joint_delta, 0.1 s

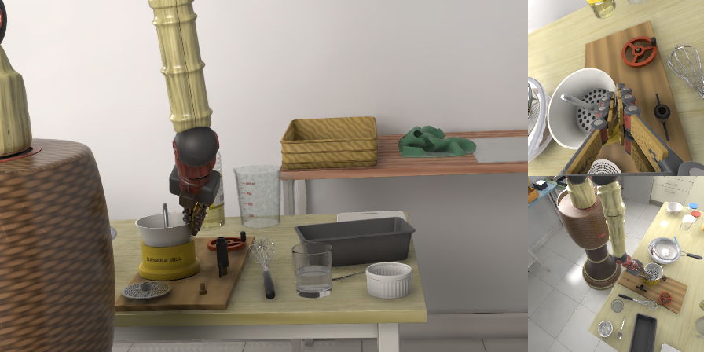R joints 7 41 45 87 127 40 35, 653 64 125, 55 45 -71, 32 -89 -32, 3. Torso joints 400. Base. Camera -828 -961 595, 85 49 -21, 49 -87 -6

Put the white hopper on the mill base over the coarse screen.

R500501499499498500501526 B500500500
